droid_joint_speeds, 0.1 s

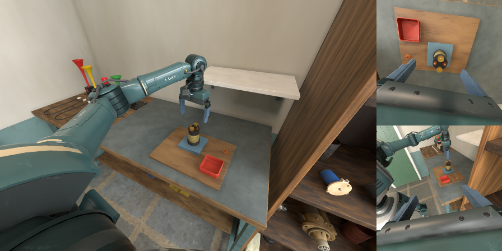R joints 32 56 4 114 -58 87 -39, 384 -227 356, 13 89 -43, 99 -11 7, 110. L joints 85 45 -72 74 -98 103 -155, 550 318 209, -1 1 -100, 4 100 1, 110. Torso joints 445. Base. Head 34 36. Camera 102 48 535, 67 45 -59, 55 -83 0

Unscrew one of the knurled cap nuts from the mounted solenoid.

[0.00, 0.00, 0.00, 0.00, 0.00, 0.00, 0.00, 0.00, -0.17, 0.01, -0.05, 0.00, -0.06, -0.20, -0.02, 0.36, 0.000, 0.000, 0.000, 0.00, 0.00, 0.00]
